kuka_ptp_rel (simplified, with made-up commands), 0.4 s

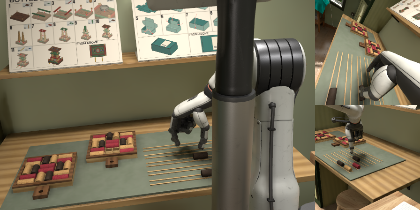R joints 16 2 110 22 69 -107, 557 -8 84, 1 0 -100, 61 79 0, 41, tips 21 23 177, 21 110 178, 9 62 105, -14 57 93, -31 56 84. Torso joints 425. Base. Camera -401 340 629, 90 -23 -36, -27 -96 -6

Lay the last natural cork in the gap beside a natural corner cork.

PTP_REL {A1 10.24, A2 -0.37, A3 0.74, A4 -9.27, A5 18.80, A6 -28.49}
